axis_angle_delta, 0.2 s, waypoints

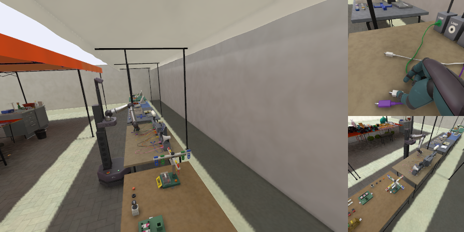R 420 -20 22, -40 39 -83, 69 72 0, 13, tips 18 27 124, 15 67 125, 6 43 74, -10 40 66, -22 39 60. Base. Camera 387 -2406 882, 28 92 -27, 95 -31 -5

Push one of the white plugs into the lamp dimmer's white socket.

position: -0.4 0.2 -0.7; rotation: 0.44 -0.78 0.44 0.1; gripper: 1.4; thumb: -0.4 -0.1 0.0; index: 0.0 0.0 -0.1; middle: 0.0 0.0 0.0; ring: 0.0 0.0 0.0; little: 0.0 0.0 0.0
base: 0.0 0.0 0.0
